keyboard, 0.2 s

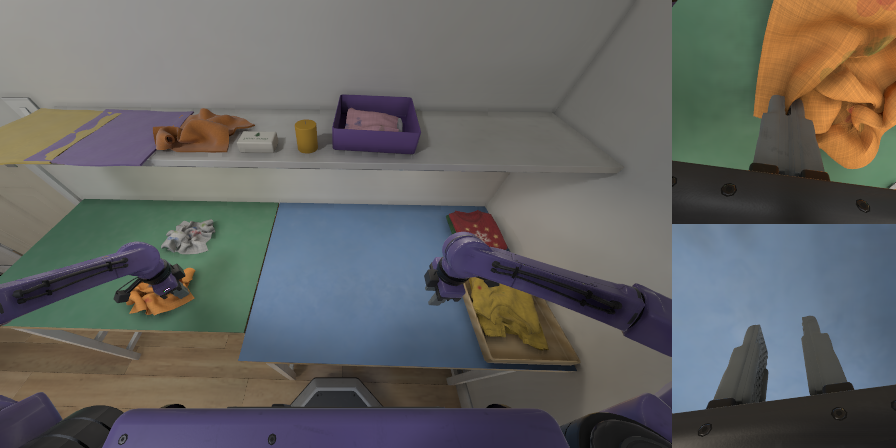R 270 603 249, 0 100 0, -5 0 -100, 31. L -488 686 291, 0 100 0, -63 0 78, 3. Base. Head 0 50. Camera 715, 0 77 64, 100 0 0

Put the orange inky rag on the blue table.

L> d36 r1 w13 x3
